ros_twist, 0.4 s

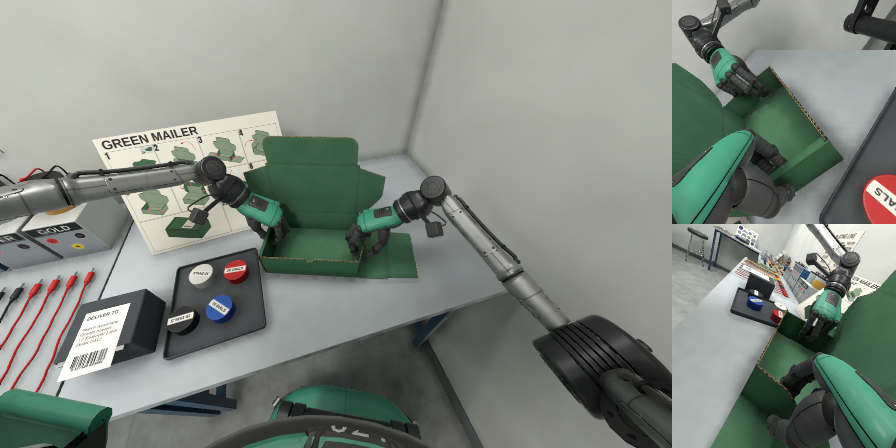R 460 -3 38, -19 19 -96, -2 98 20, 22, tips 17 27 124, 22 65 126, 5 62 125, -9 40 62, -21 37 64. L 465 238 40, 0 7 -100, -6 100 7, 3, tips 13 -37 124, 20 -56 124, 1 -56 123, -10 -43 55, -22 -42 51. Base. Head 8 42. Camera 128 11 509, 66 10 -75, 14 -99 -2

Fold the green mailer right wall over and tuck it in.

right_twist: {linear: {x: 0.005, y: -0.069, z: 0.147}, angular: {x: 0.12, y: -0.24, z: -0.02}}
right_gripper: {position: 0.034}
right_thumb: {thumb_x: -0.002, thumb_y: 0.006, thumb_z: 0.002}
right_index: {index_x: 0.000, index_y: -0.003, index_z: -0.002}
right_middle: {middle_x: 0.001, middle_y: 0.003, middle_z: 0.000}
right_ring: {ring_x: -0.002, ring_y: 0.000, ring_z: 0.005}
right_little: {little_x: 0.001, little_y: 0.001, little_z: -0.004}
left_twist: {linear: {x: 0.000, y: 0.000, z: 0.000}, angular: {x: 0.00, y: 0.00, z: 0.00}}
left_gripper: {position: 0.000}
left_thumb: {thumb_x: 0.000, thumb_y: 0.000, thumb_z: 0.000}
left_index: {index_x: 0.000, index_y: 0.000, index_z: 0.000}
left_middle: {middle_x: 0.000, middle_y: 0.000, middle_z: 0.000}
left_ring: {ring_x: 0.000, ring_y: 0.000, ring_z: 0.000}
left_little: {little_x: 0.000, little_y: 0.000, little_z: 0.000}
cmd_vel: {linear: {x: 0.000, y: 0.000}, angular: {z: 0.000}}
head: {pan: 0.00, tilt: 0.00}
